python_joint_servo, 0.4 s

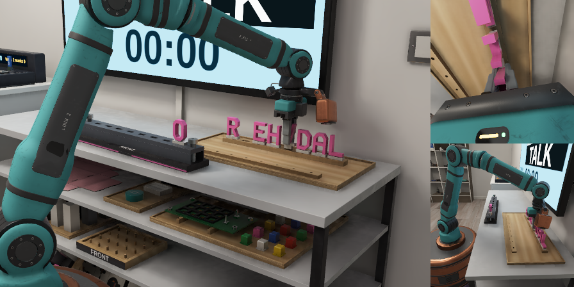R joints -3 18 93 0 69 64, 815 42 51, 0 0 -100, 87 49 0, 14. Base. Camera 14 -1197 416, 40 88 -25, 91 -41 3
arm.servo_j([-0.055, 0.307, 1.630, 0.001, 1.198, 1.118])
arm.gripper.move(0.014)
base.move(0.000, 0.000, 0.000)

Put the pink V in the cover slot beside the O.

arm.servo_j([-0.059, 0.268, 1.551, 0.001, 1.316, 1.122])
arm.gripper.move(0.000)
